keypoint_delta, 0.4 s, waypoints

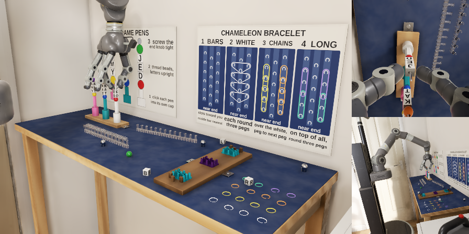R -215 178 1126, -3 100 -4, -67 -5 -74, 16, tips 0 -21 176, 30 95 176, 0 18 178, -30 95 177. Base. Camera 336, 0 26 97, 100 0 0

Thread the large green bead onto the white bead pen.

R504480499503501503496500494t500497500i500526484m500504500r500527483 B500500499
